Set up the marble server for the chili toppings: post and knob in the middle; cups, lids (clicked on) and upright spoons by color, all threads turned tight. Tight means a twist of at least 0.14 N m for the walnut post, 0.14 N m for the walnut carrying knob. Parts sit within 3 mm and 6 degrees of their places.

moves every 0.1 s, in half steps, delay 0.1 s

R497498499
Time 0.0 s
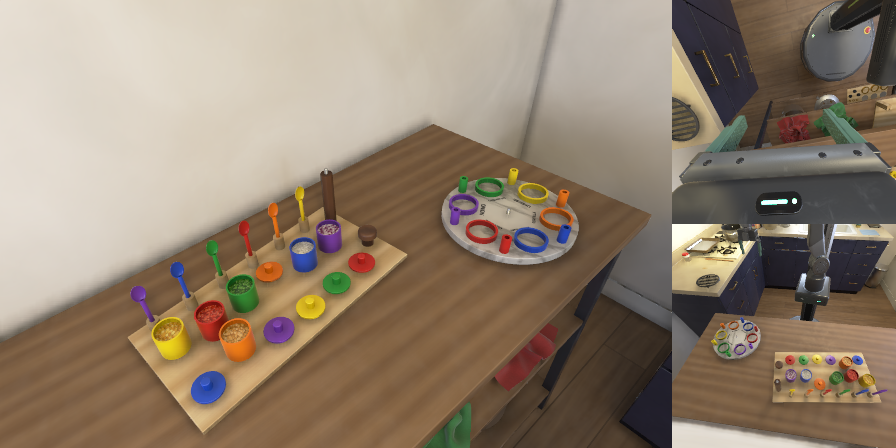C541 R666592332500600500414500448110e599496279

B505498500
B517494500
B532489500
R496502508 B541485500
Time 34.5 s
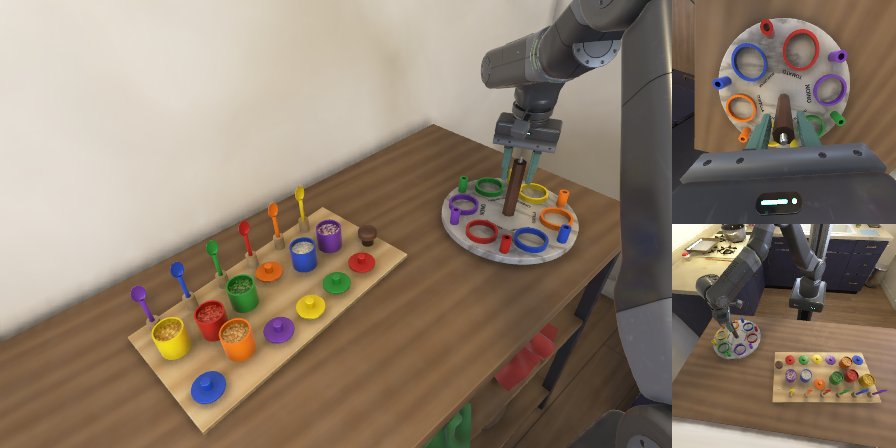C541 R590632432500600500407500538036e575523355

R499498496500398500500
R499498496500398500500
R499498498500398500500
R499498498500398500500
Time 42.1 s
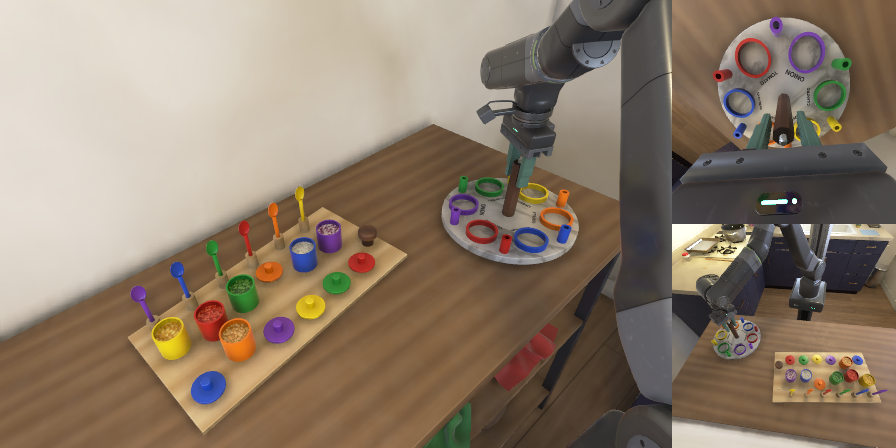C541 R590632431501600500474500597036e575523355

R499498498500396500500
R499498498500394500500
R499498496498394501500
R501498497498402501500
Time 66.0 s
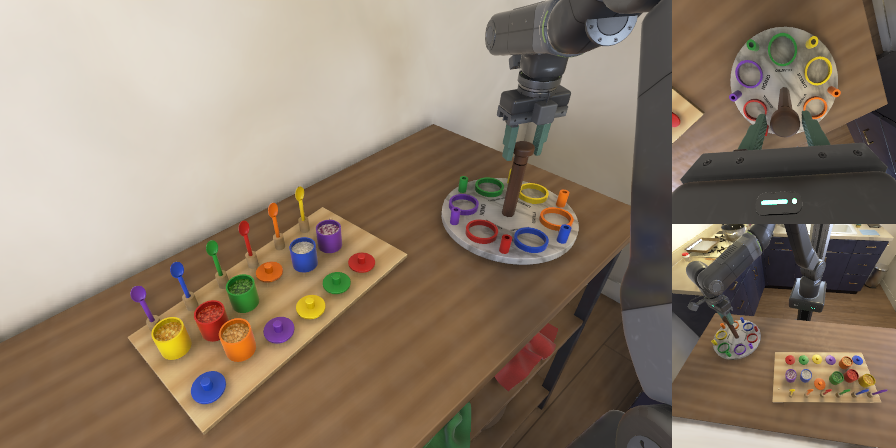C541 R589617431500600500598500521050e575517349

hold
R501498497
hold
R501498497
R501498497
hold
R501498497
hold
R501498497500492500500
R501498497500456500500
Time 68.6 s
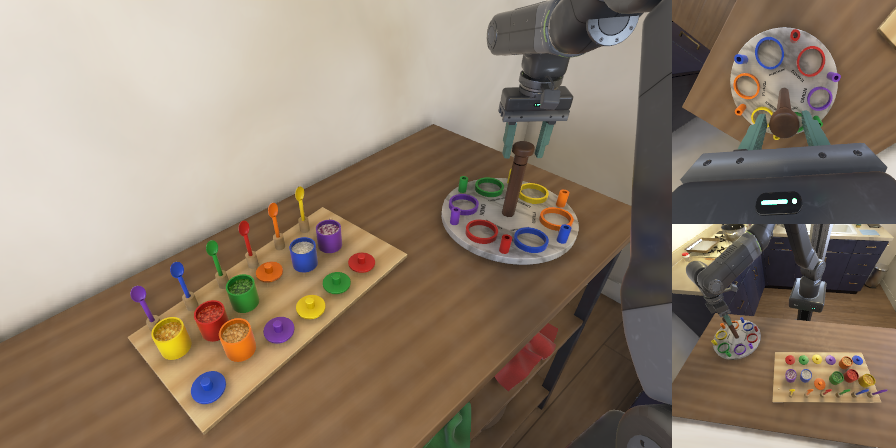C541 R590617431500600500400500500050e575517349

R501498497500396500500
R501498497500398500500
R498496497500398500500
R498498497500398500500
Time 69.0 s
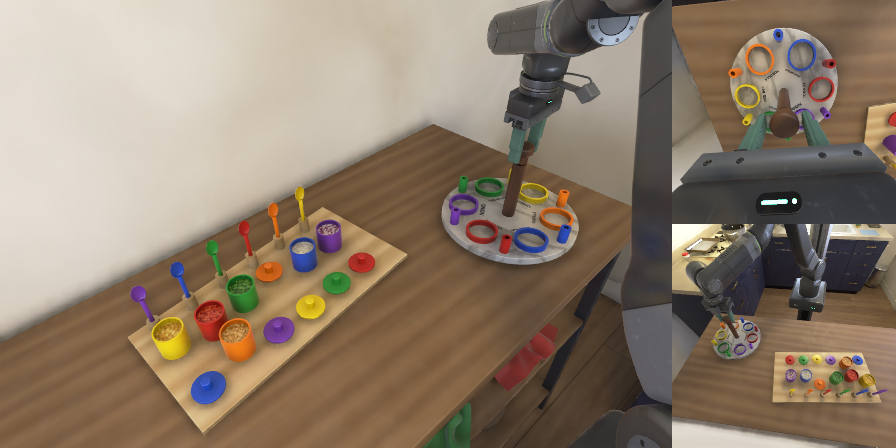C541 R590617431500600500429500430050e575518349

R499498498500398500500
R501498497500398500500
R501498497500398500500
R499498496500398500500
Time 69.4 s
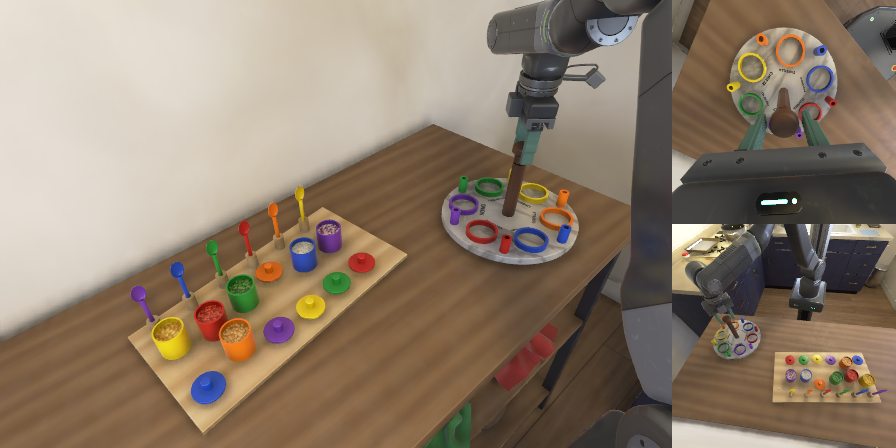C541 R590617431500600500498500400050e575518349

R499498496500398500500
R499498496500398500500
R499498498501398502500
R499498498501398502500
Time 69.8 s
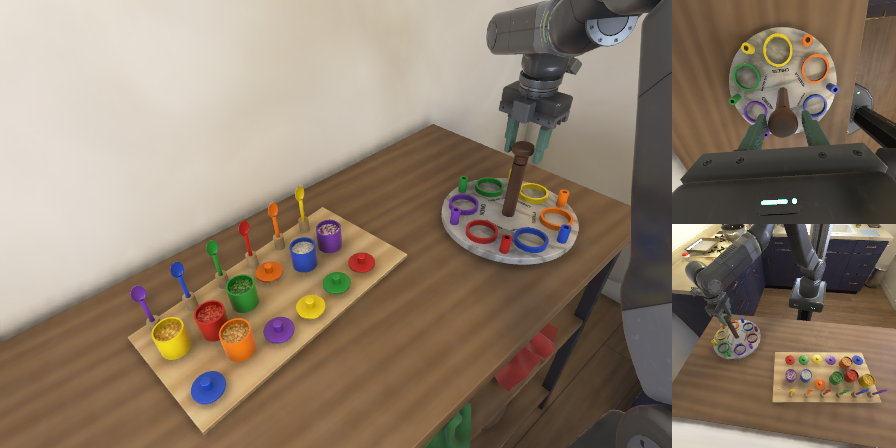C541 R590617431500600499569499427050e575518349

R501498497502404499500
R499498496502432499500
R498498497500462500500
R499498498500484500500
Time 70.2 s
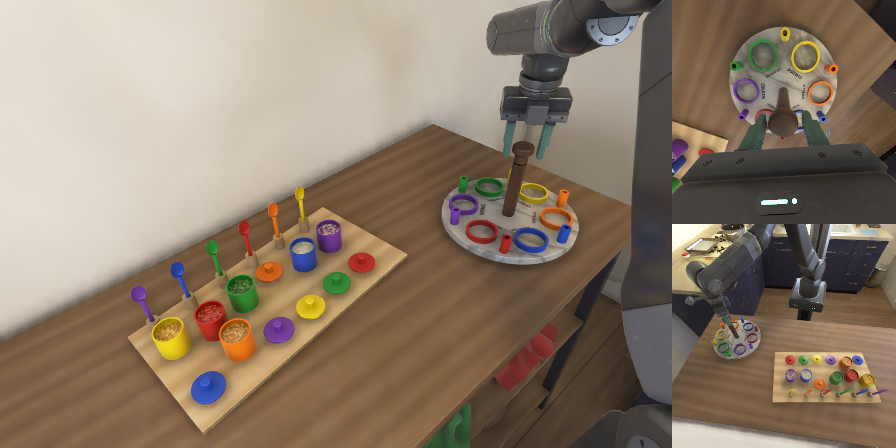C541 R590617431500600500598500479050e575517349

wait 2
R501498497500500500460
R501498497500500500460
R499498498500500500460
hold
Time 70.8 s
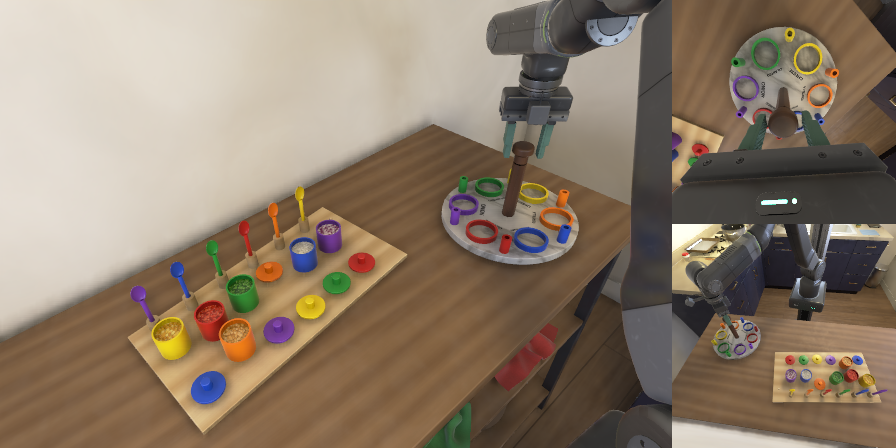C541 R590617431500600500599500483050e575518349

R501498497500500500461
hold
R501498497500508500500
R499498496500544500500
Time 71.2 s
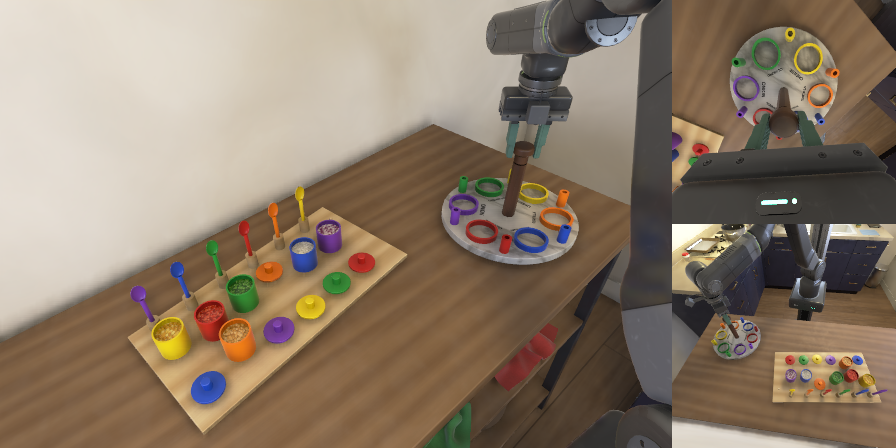C541 R590617431500600500598500482038e575518349

R499498496500582500500
R501498497500598500500
R501498497500602500500
R501498497502602499500
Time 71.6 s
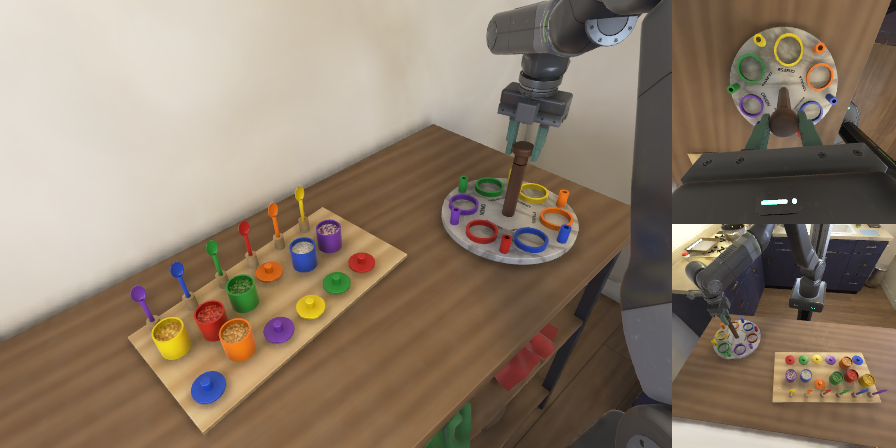C541 R590617431500600500571500430038e575518349

R501498497502602499500
R501498497500602500500
R501498497500602500500
R501498497500602500500
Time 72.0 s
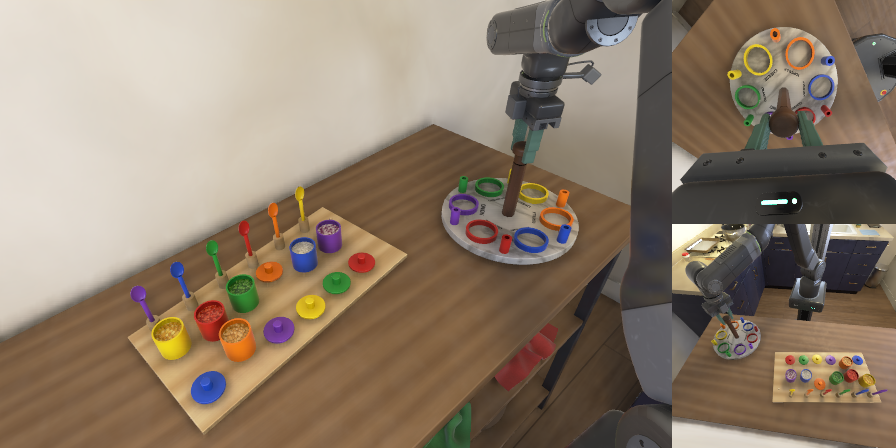C541 R590617431500600500502500400038e575518349

R501498497500602500500
R501498497500602500500
R499498496499602498500
R499498496499604498500
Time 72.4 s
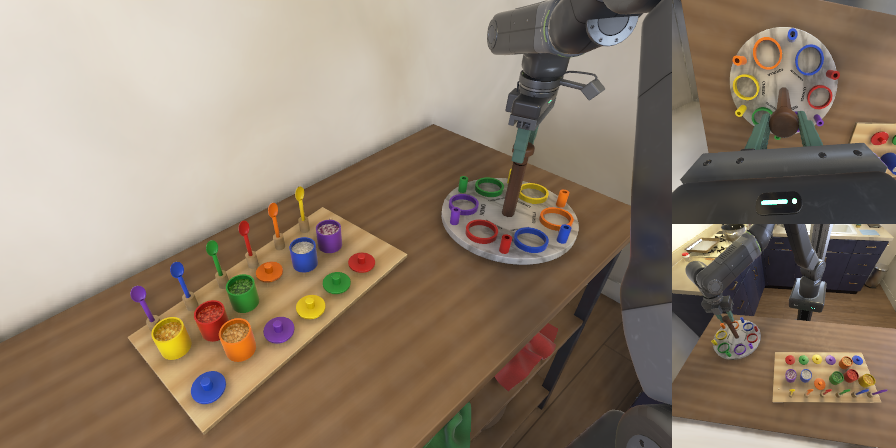C541 R590617431499600500432500427038e575518349

R499498496500604500500
R501498497500602500500
R501498497500602500500
R499498496500602500500
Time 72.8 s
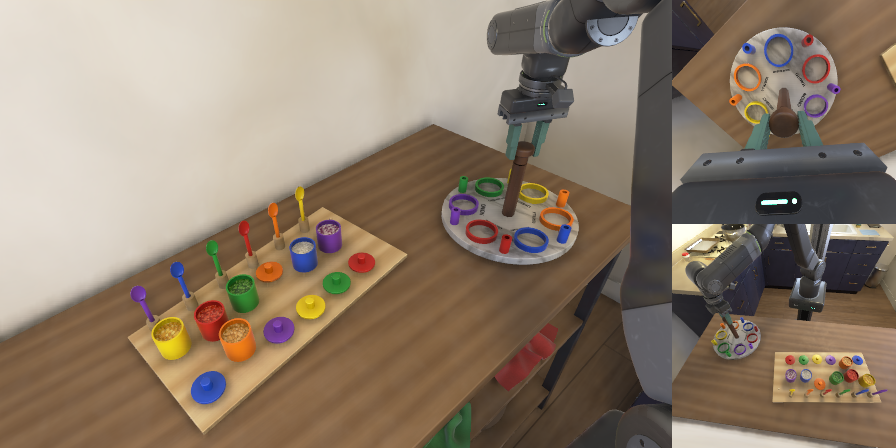C541 R590617431500600500400500496038e575518349

R499498496499602498500
R499498496499602498500
R499498496500602500500
R499498496500602500500
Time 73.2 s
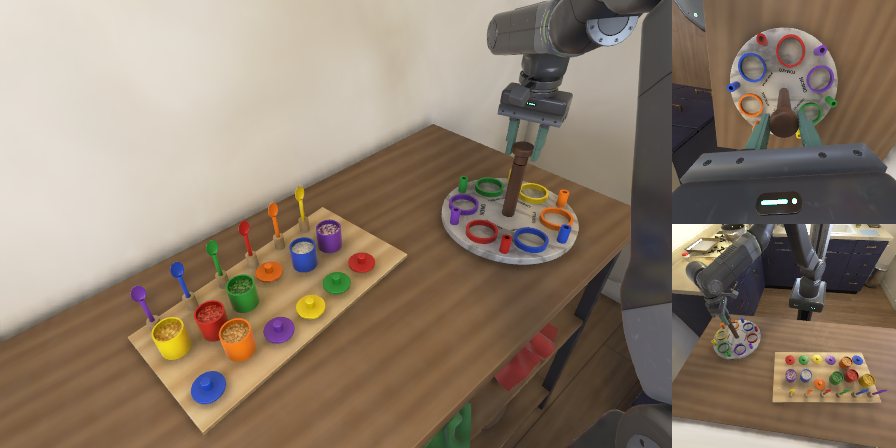C541 R590617431500600500426500567038e575518349

R499498496499602498500
R499498496499602498500
R499498496499602498500
R499498496499602498500
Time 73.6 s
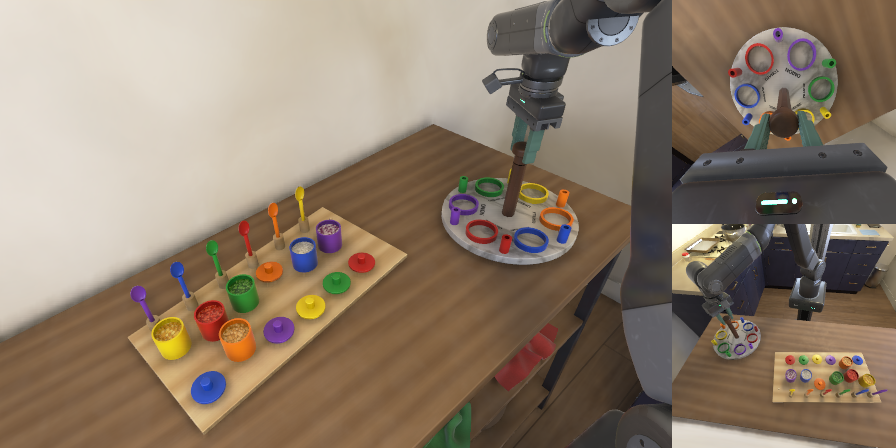C541 R590617431500600500494500600038e575517349

R499498496500602500500
R499498496500602500500
R499498496498604501500
R501498497500604500500
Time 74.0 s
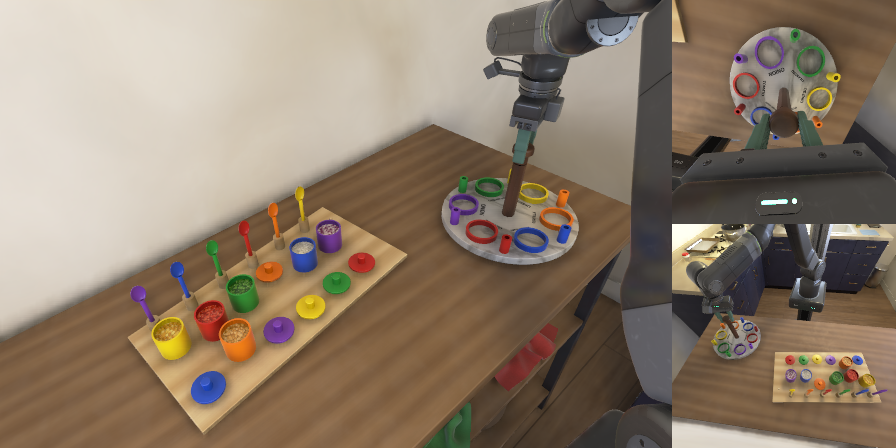C541 R590617431500600500565500576038e575517349

R499498496500596500500
R499498496500568500500
R501498497500538500512
R501498497500516500500
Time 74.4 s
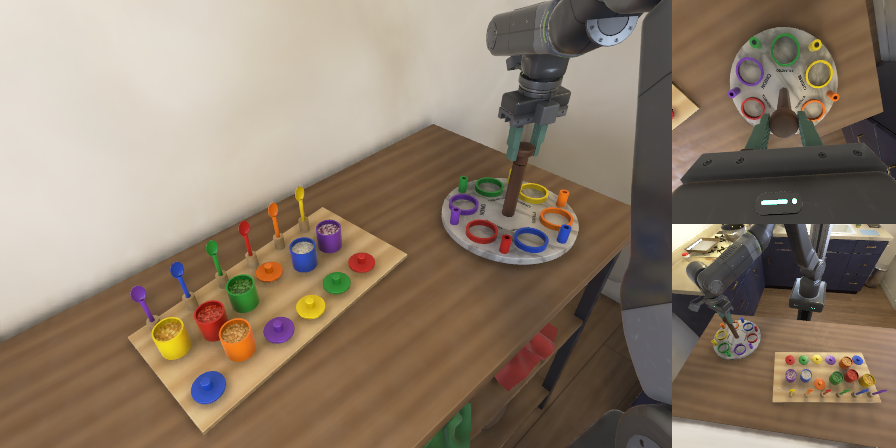C541 R590618431500600500597500525038e575517349

hold
hold
hold
hold
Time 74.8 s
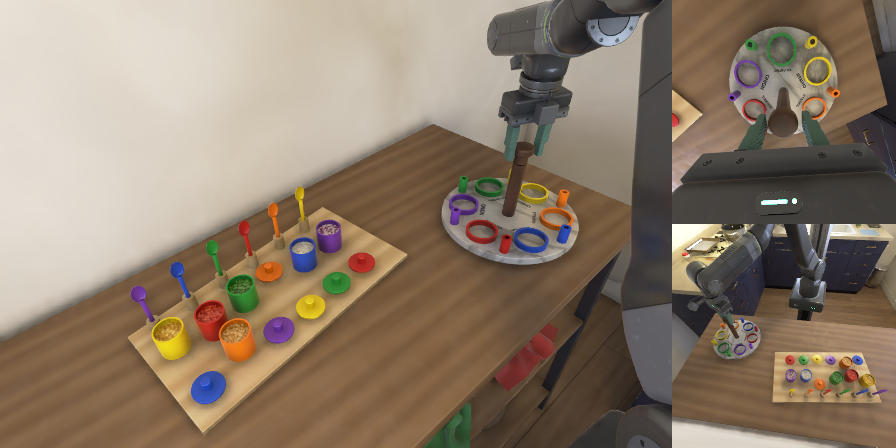C541 R590618431500600500598500521050e575518349

hold
R498498497500500500500
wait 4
R501498497500456500500
R501498497500414500500
R499498498500400500500
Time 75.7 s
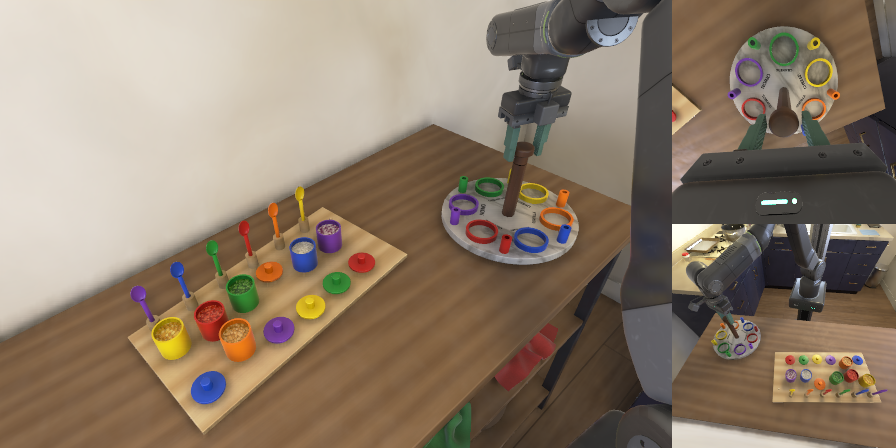C541 R590618431500600500594500534050e575518349

R499498498500398500500
R498498497500398500500
R499498496500398500500
R501496497500398500500
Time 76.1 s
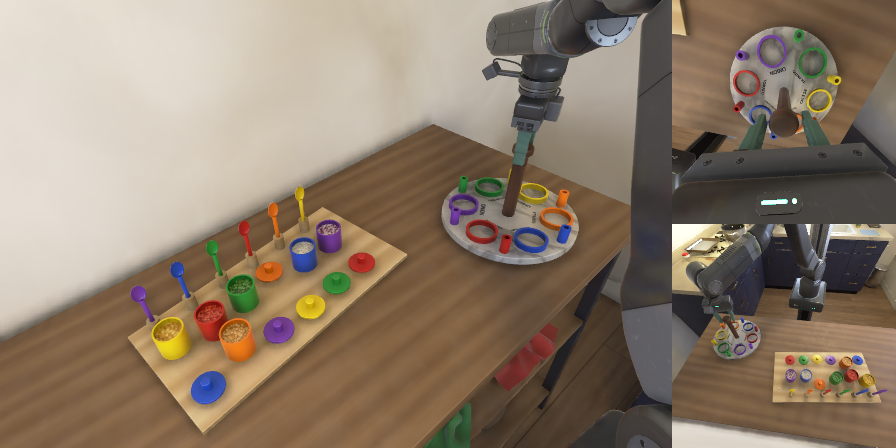C541 R590618431500600500545500589050e575518349

R501498497500398500500
R499498498500398500500
R499498498500398500500
R499498498500398500500
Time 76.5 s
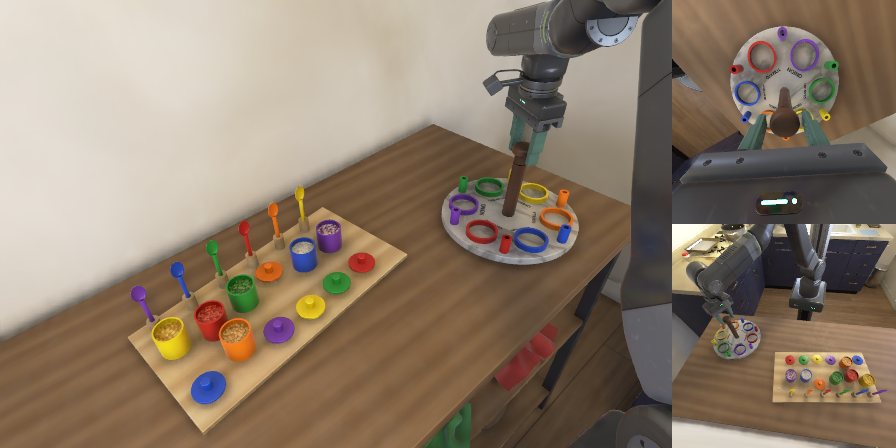C541 R590617431500600500469500595050e575518349

R499498496500398500500
R499498496500398500500
R501498497500398500500
R499498498500398500500
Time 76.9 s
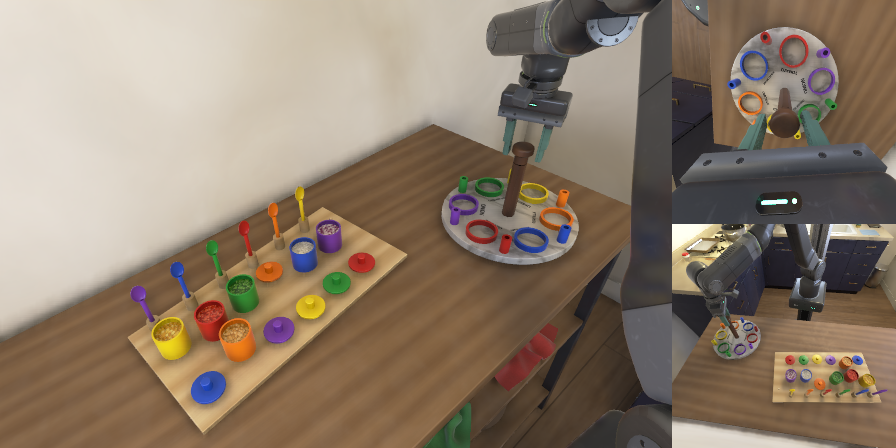C541 R590617431500600500412500547050e575517349

R499498498500398500500
R498498497500396500500
R499498496500396500500
R501498497500398500500
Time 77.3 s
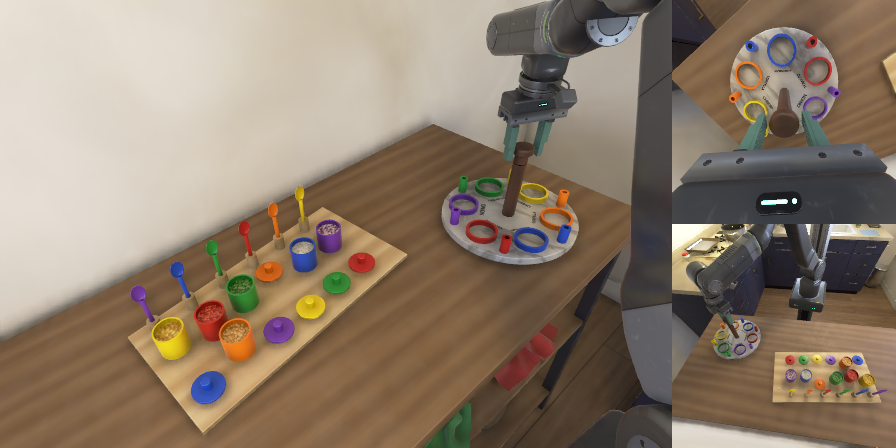C541 R590618431500600500404500471050e575518349

R501498497500398500500
R499498498500398500500
R498498497500398500500
R499498496500398500500
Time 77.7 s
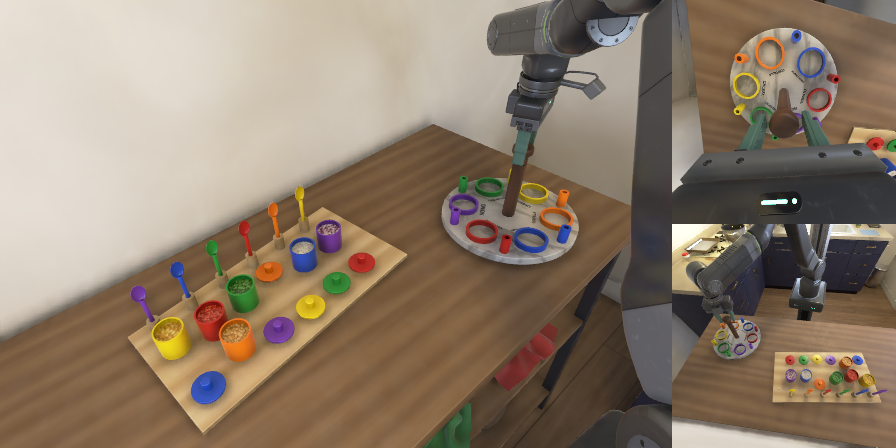C541 R590617431500600500452500412050e575518349

R501498497500398500500
R501498497500398500500
R499498498500398500500
R498498497500398500500
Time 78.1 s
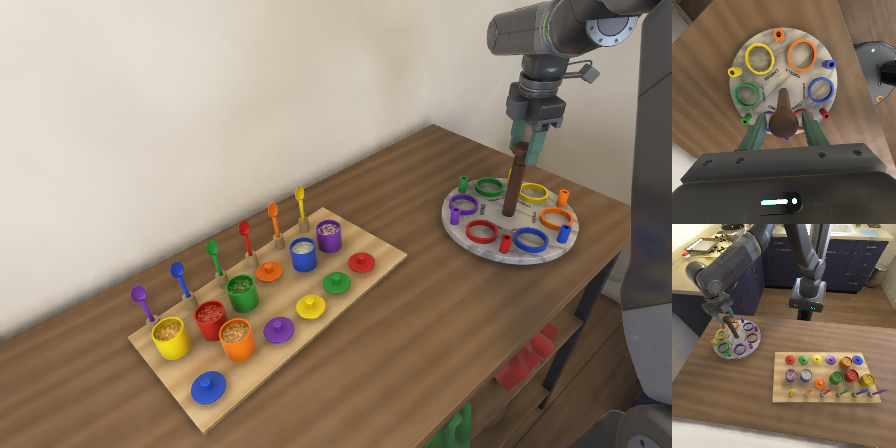C541 R590618431500600500527500404050e575518349

R499498496500398500500
R501498497501398502500
R501498497501404502500
R499498498500432500500
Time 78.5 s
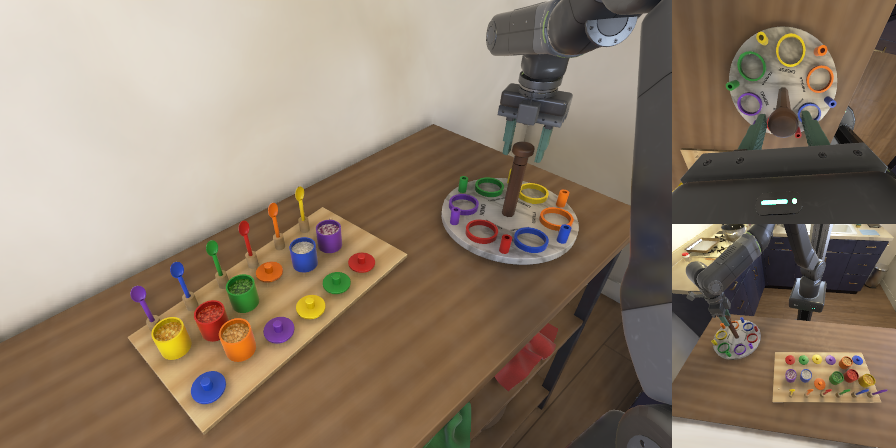C541 R590618431500600500587500450050e575518349

R498498497500462500500
R498498497500484500500
hold
hold
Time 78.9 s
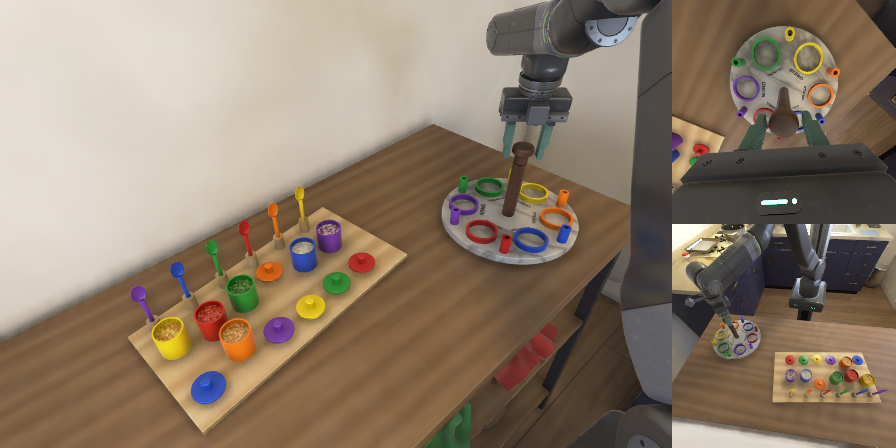C541 R590618431500600499598500483050e575518349

R501498497502500499460
R501498497502500499460
R499498498500500500460
R499498498
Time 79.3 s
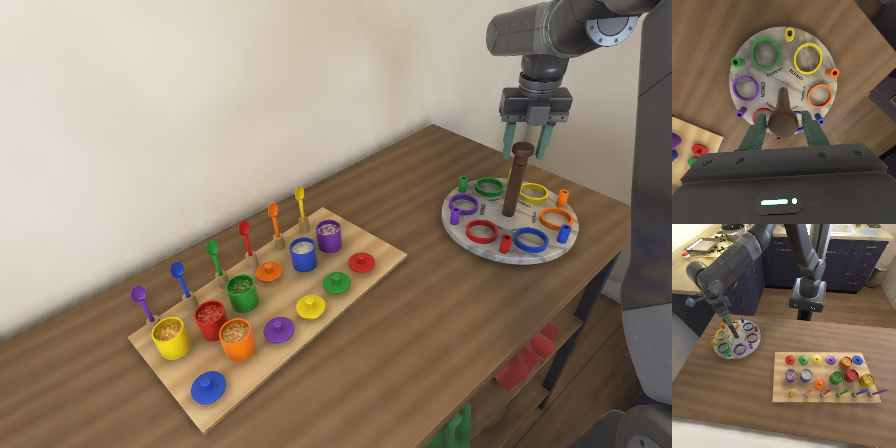C541 R590618431500600500599500483050e575518349

hold
R499498496500500500461
R499498496500508500500
R501498497500544500500
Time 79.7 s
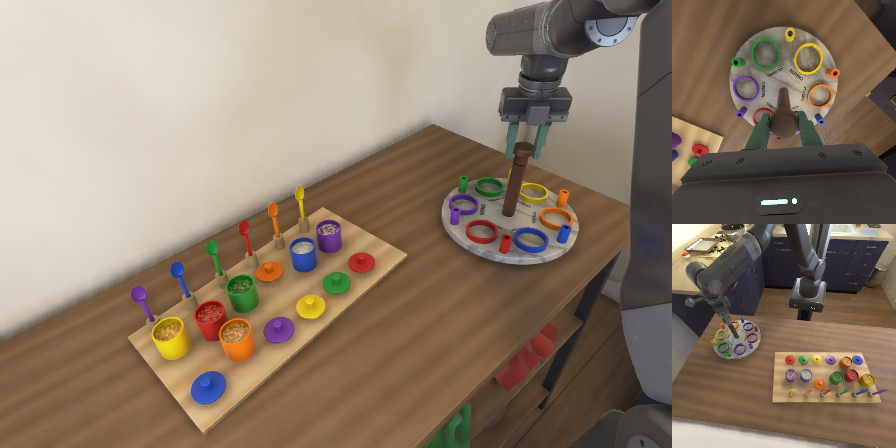C541 R590618431500600500598500482038e575518349

R501498497500582500500
R501498497500598500500
R499498496502600499500
R499498496502602499500
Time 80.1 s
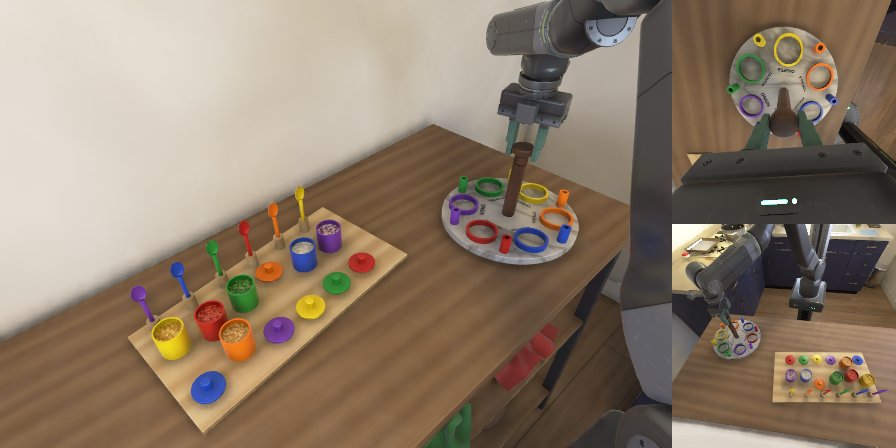C541 R590618431500600500571500430038e575518349

R501498497500602500500
R501498497500602500500
R501498497500604500500
R499498496500604500500
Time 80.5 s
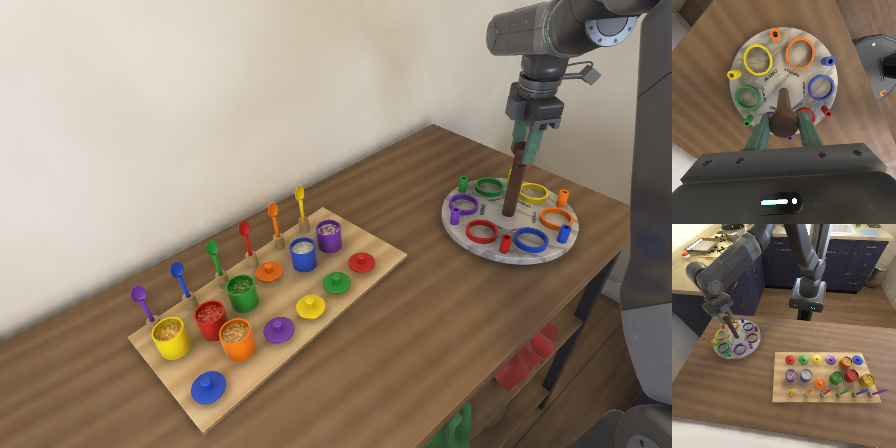C541 R590618431500600500502500400038e575518349

R501498497500602500500
R501498497500602500500
R499498496500602500500
R499498496500602500500
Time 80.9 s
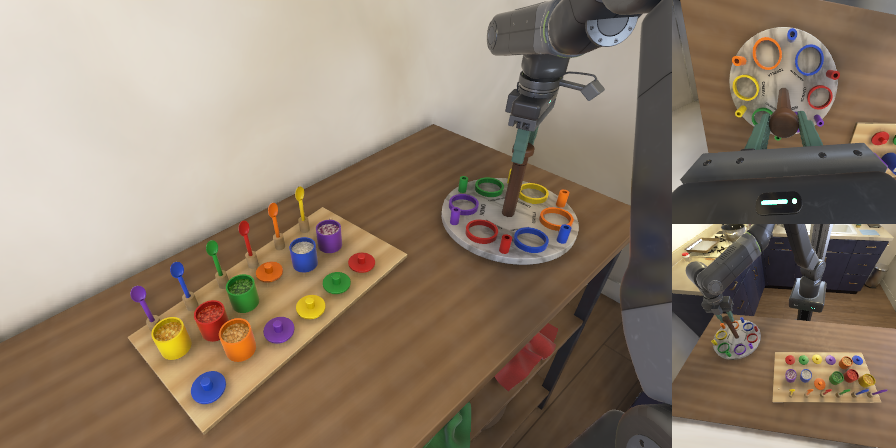C541 R590618431499600500431500427038e575518349

R501498497499602498500
R501498497499602498500
R499498496500602500500
R499498496502602499500
